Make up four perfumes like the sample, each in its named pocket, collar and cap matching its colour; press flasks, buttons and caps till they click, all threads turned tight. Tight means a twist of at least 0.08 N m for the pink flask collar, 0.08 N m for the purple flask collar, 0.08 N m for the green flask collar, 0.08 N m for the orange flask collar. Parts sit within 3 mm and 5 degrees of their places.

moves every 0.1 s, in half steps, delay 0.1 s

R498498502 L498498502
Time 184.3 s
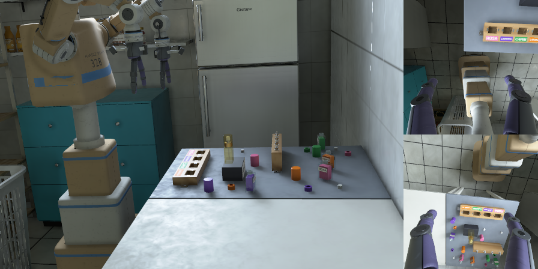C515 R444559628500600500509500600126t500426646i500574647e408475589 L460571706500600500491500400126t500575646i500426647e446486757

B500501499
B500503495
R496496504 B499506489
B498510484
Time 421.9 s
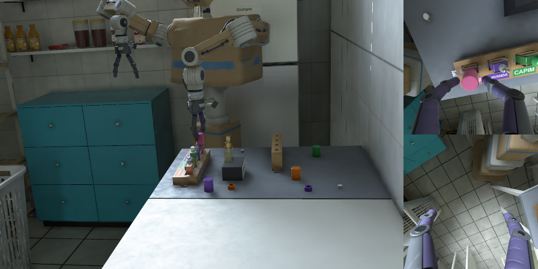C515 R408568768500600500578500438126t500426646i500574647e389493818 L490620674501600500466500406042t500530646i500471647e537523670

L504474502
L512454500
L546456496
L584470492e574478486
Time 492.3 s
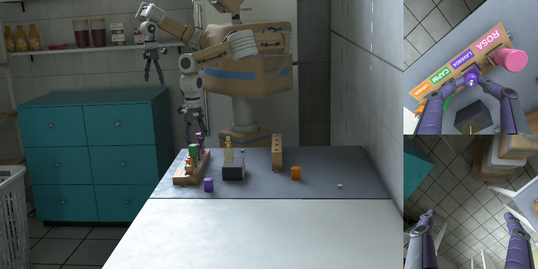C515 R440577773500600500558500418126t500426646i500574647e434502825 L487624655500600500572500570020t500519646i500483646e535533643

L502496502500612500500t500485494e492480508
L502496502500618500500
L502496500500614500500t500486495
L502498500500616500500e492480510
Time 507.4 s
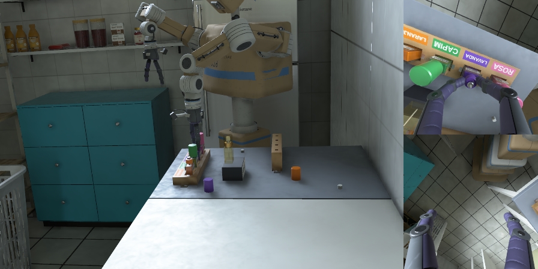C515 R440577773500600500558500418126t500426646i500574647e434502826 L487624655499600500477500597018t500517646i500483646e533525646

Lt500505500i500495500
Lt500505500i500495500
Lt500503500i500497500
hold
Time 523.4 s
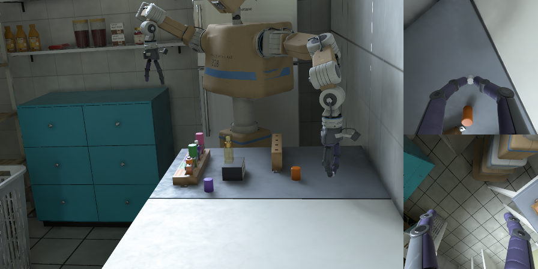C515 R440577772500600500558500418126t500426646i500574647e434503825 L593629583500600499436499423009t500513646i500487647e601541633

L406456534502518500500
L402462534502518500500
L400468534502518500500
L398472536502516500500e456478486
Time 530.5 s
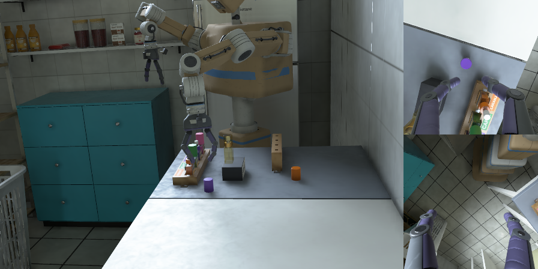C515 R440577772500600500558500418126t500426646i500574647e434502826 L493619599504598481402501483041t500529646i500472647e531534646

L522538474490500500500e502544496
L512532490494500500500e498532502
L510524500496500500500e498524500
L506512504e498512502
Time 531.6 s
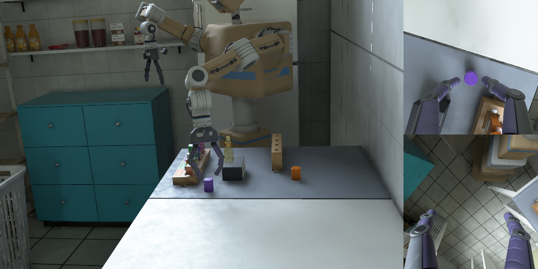C515 R440577772500600500558500418126t500426646i500574647e434502825 L497629594504597474402500483041t500529646i500472647e535541643

hold
hold
L504502504
L504510504
L504516504
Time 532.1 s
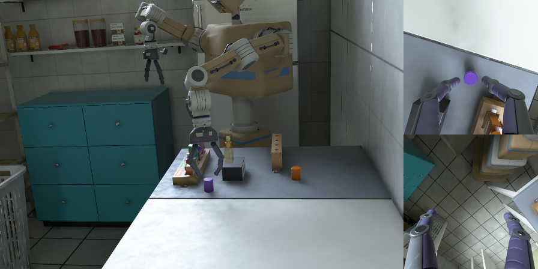C515 R440577772500600500558500418126t500426646i500574647e434502825 L497629594504597474401500483041t500529646i500472647e534542643

L504518504
L504520504
L504522504t500495500i500506500
L504516504
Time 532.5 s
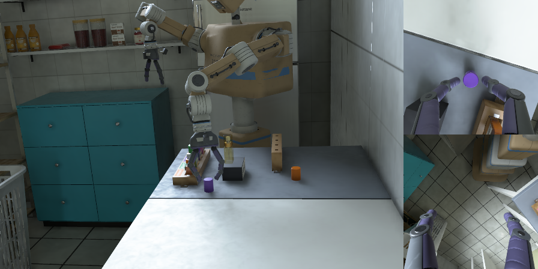C515 R440577772500600500558500418126t500426646i500574647e434502825 L497633594504597475402500483041t500529646i500472647e533545644

L504508502t500495500i500506500
L504502504t500495500i500506500
Lt500495500i500506500
Lt500499500i500503499
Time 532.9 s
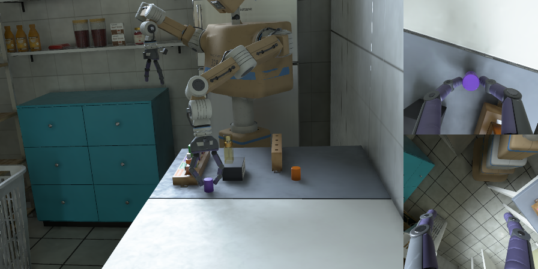C515 R440577772500600500558500418126t500426646i500574647e434502825 L497636594504597475401500483029t500523646i500478647e532548645

Lt500494498i500511496
Lt500488495i500519492
Lt500484494i500523491
hold
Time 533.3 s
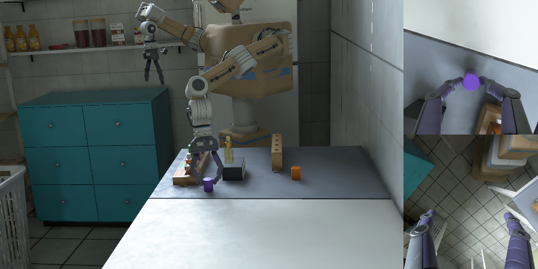C515 R440577772500600500558500418126t500426646i500574647e434502825 L497636594504597474401500483026t500522646i500480646e532547645

Li500523491
L504494504t500485494
L504476504
L504454508
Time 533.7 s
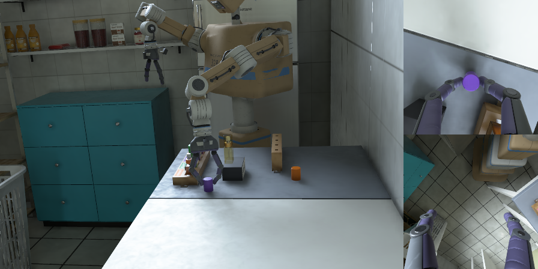C515 R440577772500600500558500418126t500426646i500574647e434502825 L497636594504597474401500483025t500522646i500480646e532547645

L504430518
L500414534
L496412554
L492416574
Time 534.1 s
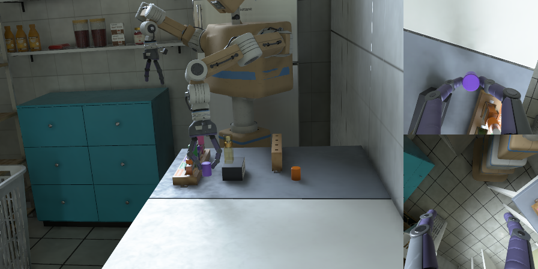C515 R440577772500600500558500418126t500426646i500574647e434502826 L496621598504596474401499483025t500522646i500480646e537537641

L490430590e502440508
L488442598e490434520
L486456604e480442528
L486466610e472450534
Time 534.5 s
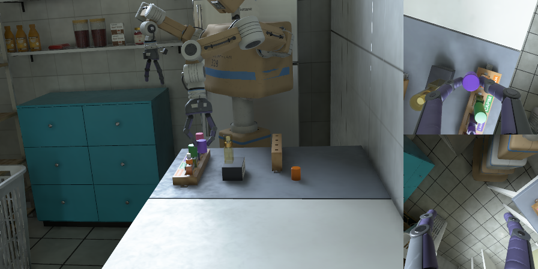C515 R440577772500600500558500418126t500426646i500574647e434502825 L493608616504596473401499483025t500521646i500480646e541523641

L486478612e468462536
L486484612e462466542
L486494608e458478544
L486502600e458490542
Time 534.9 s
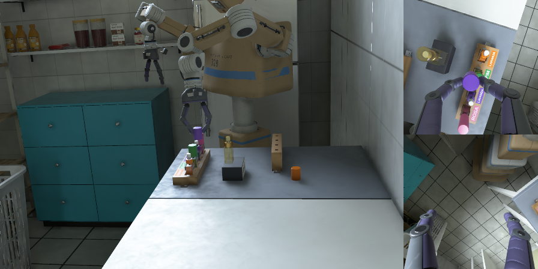C515 R440577772500600500558500418126t500426646i500574647e434502825 L490604639504596473401499483025t500521646i500480646e536513648

L488510584
L492516566
L498524542
L500524518
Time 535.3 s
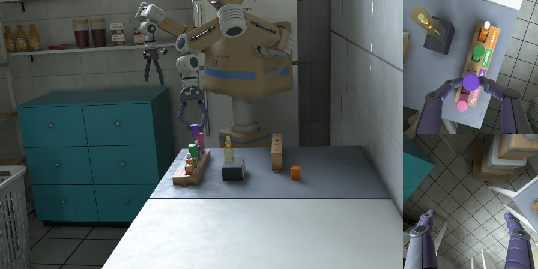C515 R440577773500600500558500418126t500426646i500574647e434502825 L487607655504596474401500483025t500521646i500480646e528513655

L502516504
hold
hold
hold
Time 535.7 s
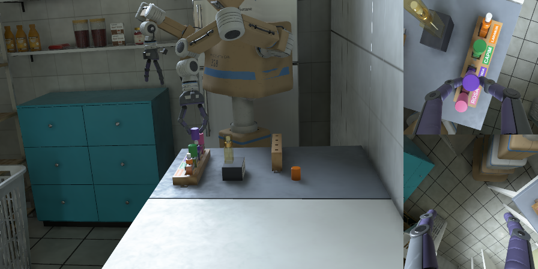C515 R440577773500600500558500418126t500426646i500574647e434502825 L487610656504597474402500483025t500521646i500480646e526515656

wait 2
L502498498
hold
L504498498
hold
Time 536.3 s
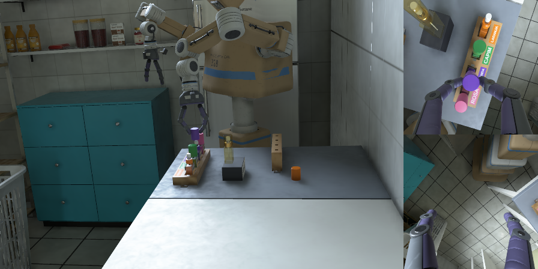C515 R440577773500600500558500418126t500426646i500574647e434502825 L487610656504597474402500483025t500521646i500480646e526515656

hold
L504502500
L506510500
L506516500
L504520498
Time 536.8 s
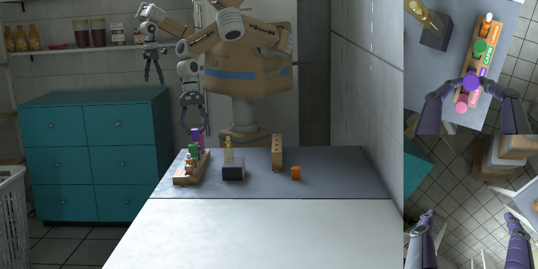C515 R440577773500600500558500418126t500426646i500574647e434502825 L487611656504597474401500483025t500521646i500480646e526516655

L502522500
L502522500
L502518500
L504516502
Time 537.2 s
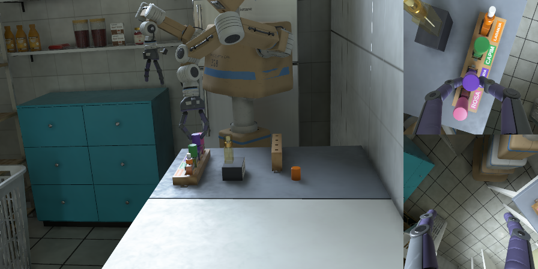C515 R440577773500600500558500418126t500426646i500574647e434502825 L487616656505597474402500483025t500521646i500480646e525519655

L504514502
L504514500
L502514500
L502512500
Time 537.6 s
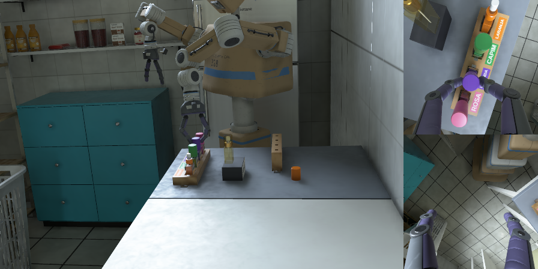C515 R440577773500600500558500418126t500426646i500574647e434502825 L488619656504597474402500483025t500521646i500480646e525522655

L504510500
L504510500
L502510500
L502508500
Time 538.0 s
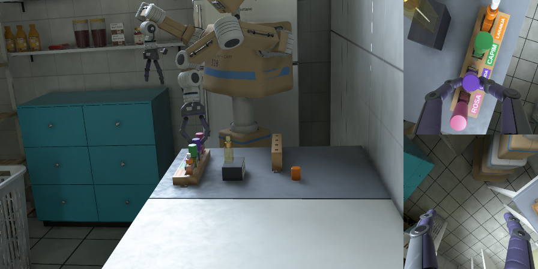C515 R440577773500600500558499418126t500426646i500574647e434502825 L487621656504596474402500483025t500521645i500480646e524523655

L504500500
L504494500
L504492500
L504490500
hold
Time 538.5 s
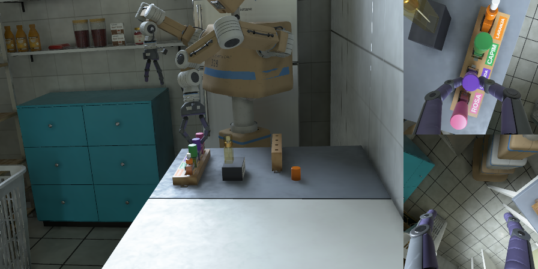C515 R439577772500600500558500418126t500426646i500574647e434502825 L488620656504597474401500483025t500521645i500480646e524522655

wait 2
L502494500t500492498i500512497
L502496500t500499500i500500501
Lt500502500i500498500
Lt500504499i500496499
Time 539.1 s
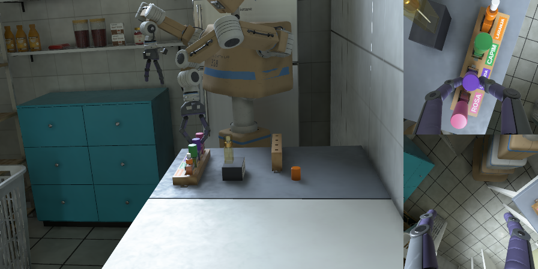C515 R440577773500600500558500418126t500426646i500574647e434502826 L488620656504597474402500483028t500523646i500478647e525522655

Lt500507500i500493499
Li500493499
Lt500503501i500496500
L504496502
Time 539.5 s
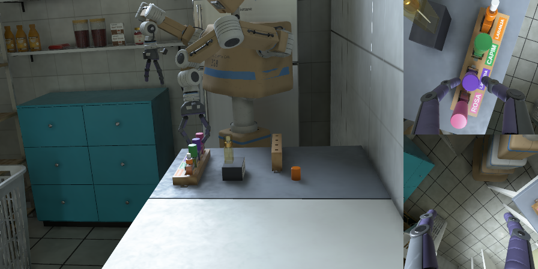C515 R440577773500600500558500418126t500426646i500574647e434502825 L487619656504597474402500483041t500529646i500472646e525522655

L502474500
L506450496500498500500
L522434480504496502500
L544432460508492502500
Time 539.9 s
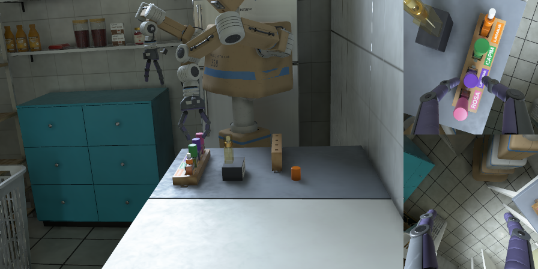C515 R440577773500600500558500418126t500426646i500574647e434502825 L488613655504597475402500482041t500529646i500471646e526519655

L564444440508492502500e578464452
L576460428508492500500e588474450
L584474426508492500500e592488452
L588482426508492500500e598498454
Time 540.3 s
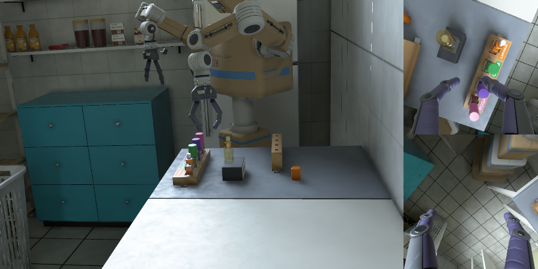C515 R440577773500600500558499418126t500426646i500574647e434502825 L501603642504598480403499476041t500529646i500471646e542511645

L592490430508492502500e600504460
L592494436506492502500
L594500440506492500500
L598504442506494500500
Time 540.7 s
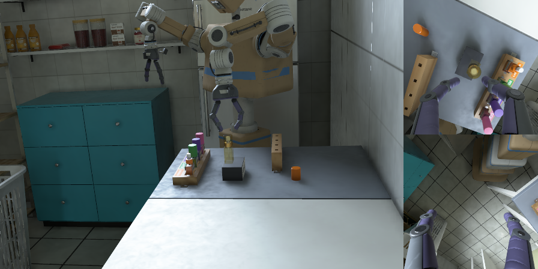C515 R440577772500600500558500418126t500426646i500574647e434502826 L520601628503599486404499471041t500529646i500471646e564511636

L600508446506494502500
L600510450506492502500
L602516452506492500500
L600524458504492500500
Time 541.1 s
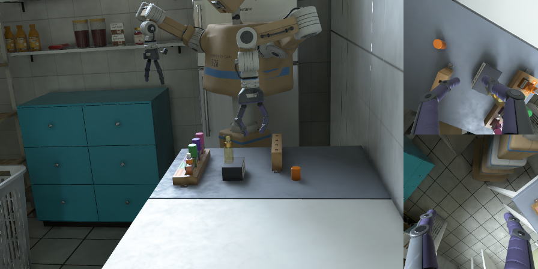C515 R440577772500600500558500418126t500426646i500574647e434502825 L541604616502600492406499466041t500529646i500471646e586518633

L600532464504492500500
L596540470506494502500
L588550476506494502500
L576560482504492500500
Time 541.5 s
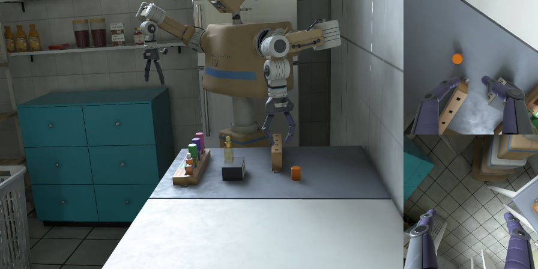C515 R440577772500600500558500418126t500426646i500574647e434502825 L561612608500600497408499462041t500529646i500471646e604529634

L554562490502494500500e526540508
Re498504498 L532556496502496500500e512530504
L516546500
L508534504500498500500
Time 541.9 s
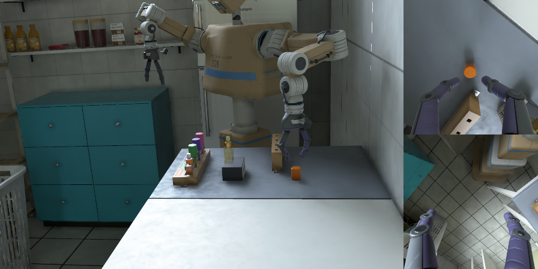C515 R440577772500600500558500418126t500426646i500574647e434503825 L571625606500600500409501458041t500529646i500471646e610538637

L502518504
hold
hold
hold
hold
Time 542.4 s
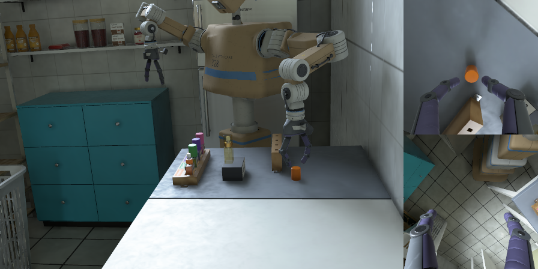C515 R440577772500600500558500418126t500426646i500574647e434503825 L571629606500600500410500457041t500529646i500471646e610539636

hold
L498494504
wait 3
L500504502
L500510502
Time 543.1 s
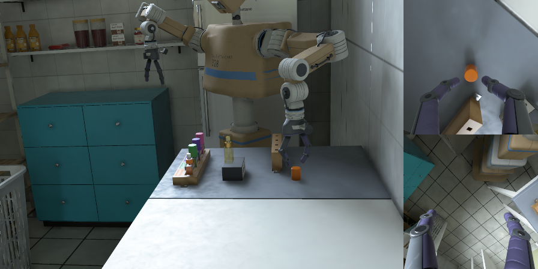C515 R440577772500600500558500418126t500426646i500574647e434503825 L571628606500600500410500457041t500529646i500471646e610539636

L500514504
L500518504
L502520504
Re498500498 L502522502t500495500i500505500e496510498
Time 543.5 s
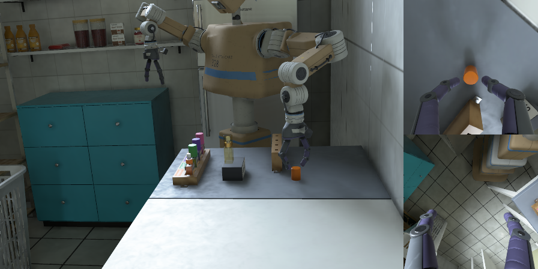C515 R440577772500600500558500418126t500426646i500574647e434503825 L571632606500600500410500457041t500529646i500471646e609539636

L500516502
L502510504t500495500i500505500
L500500502498500502500t500495500i500505500
L500498502t500495500i500505500
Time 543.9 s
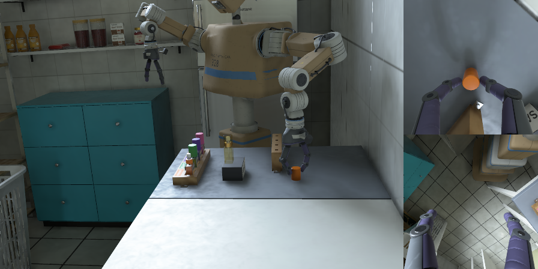C515 R440577772500600500558500418126t500426646i500574647e434503825 L571636606500600500410501457032t500524646i500476646e608541635

Lt500495500i500505500
Lt500496498i500505498
Lt500491496i500514495
Lt500486494i500522491
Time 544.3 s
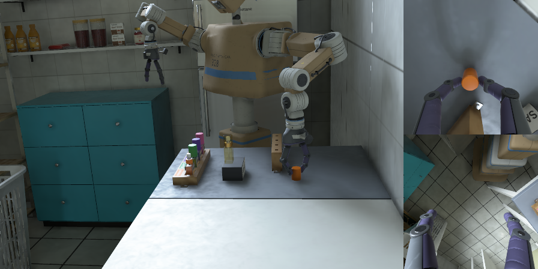C515 R440577772500600500558500418126t500426646i500574647e434503825 L571636606500600500410500457027t500521647i500477647e608541636

Lt500485494i500522491
Li500522492
L500492504
L498474502
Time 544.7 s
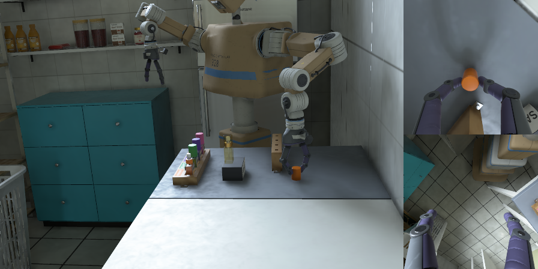C515 R440577772500600500558500418126t500426646i500574647e434503825 L571636606500600500410500457025t500520645i500479646e608541636

L492454500
L474436500
L454426500
L430426500
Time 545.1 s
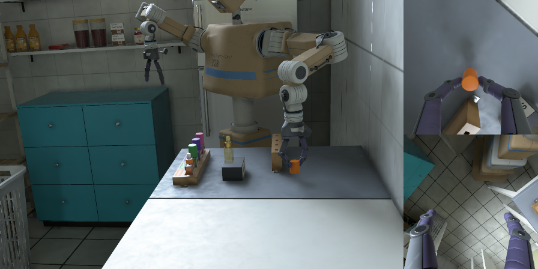C515 R440577772500600500558500418126t500426646i500574647e434503825 L569629606499600499410499457025t500520645i500479646e609539636

L412434500
L404448502e412458476
L398456506e402450482
L394462508e398448490
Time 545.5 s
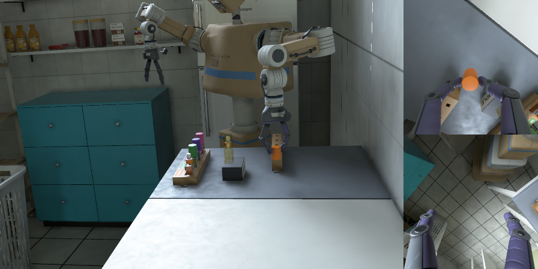C515 R440577772500600500558500418126t500426646i500574647e434503825 L552616605500600500410500457025t500520645i500479646e596533631

L396466510
L392470512
L394478516
L392480520e390476520
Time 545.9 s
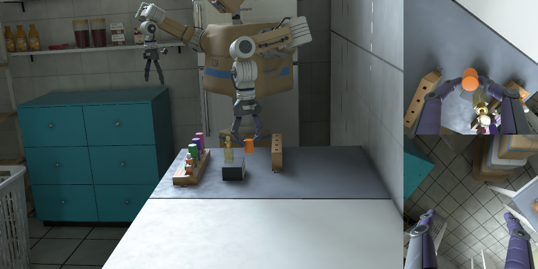C515 R440577772500600500558500418126t500426646i500574647e434503825 L529609607500600500410500457025t500520645i500479646e575525630

L392482522e388482528
L394482524
L398488528
L402492530
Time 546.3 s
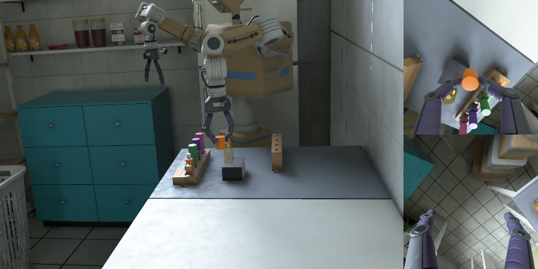C515 R440577772500600500558500418126t500426646i500574647e434503825 L506606611500600500410500457025t500520645i500479646e552521636

L406498530
L422502528
L440506524
L462514516
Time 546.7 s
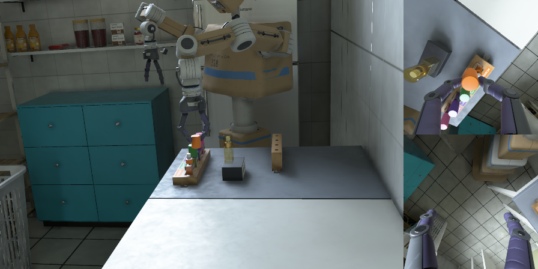C515 R440577772500600500558500418126t500426646i500574647e434503825 L487606617500600500410500457025t500520645i500479646e531525647

L486520508
L500514504
hold
hold
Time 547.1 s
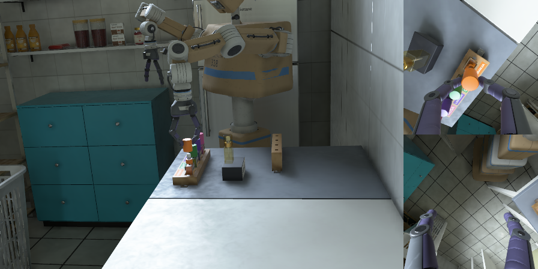C515 R440577773500600500558500418126t500426646i500574647e434503825 L481609619500600500410500457025t500520645i500479646e524530653

hold
hold
hold
L508498504
L510498504
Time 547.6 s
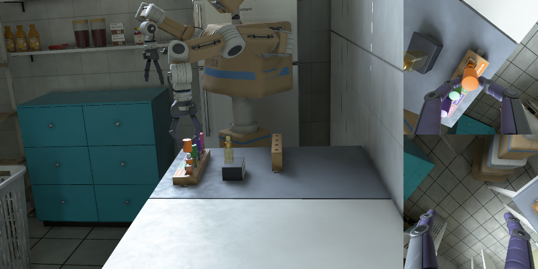C515 R440577773500600500558500418126t500426646i500574647e434503825 L481609619500600500410500457025t500520645i500479646e525530653

hold
L508498504
hold
hold
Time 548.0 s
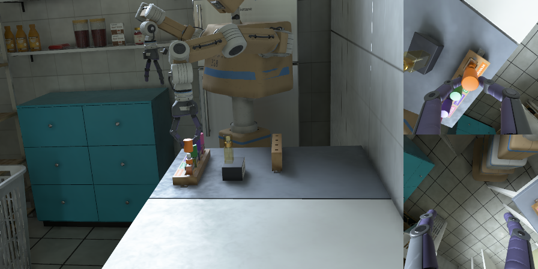C515 R440577772500600500558500418126t500426646i500574647e434503825 L481609619500600500410500457025t500520645i500479646e526529652

L504506504500500498500
L504514504
L502518504500502498500
L504520504
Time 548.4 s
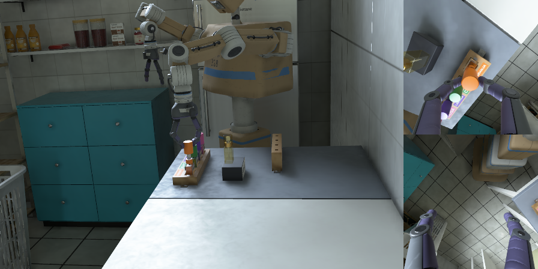C515 R440577773500600500558500418126t500426646i500574647e434503825 L481611619501600500410501457025t500520645i500479646e524531653

L504522504
L506522502
L506520502
L506516502
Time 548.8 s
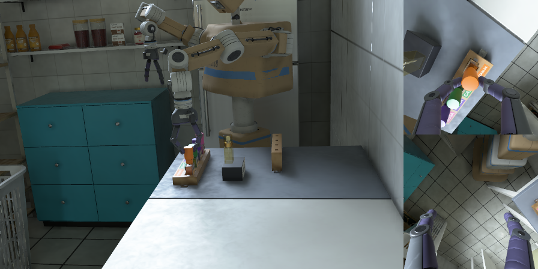C515 R440577772500600500558500418126t500426646i500574647e434503825 L481617619502600500409501458025t500520645i500479646e523534653

L506514504t500486495i500523491
L506514504
L506514504
L504512504
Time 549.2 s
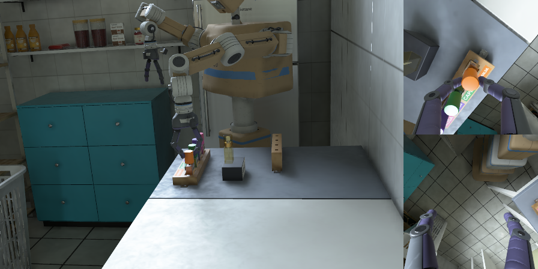C515 R440577773500600500558500418126t500426646i500574647e434503825 L481620619501600500409501458025t500520645i500479646e523537653

L506512504
L506512502
hold
hold
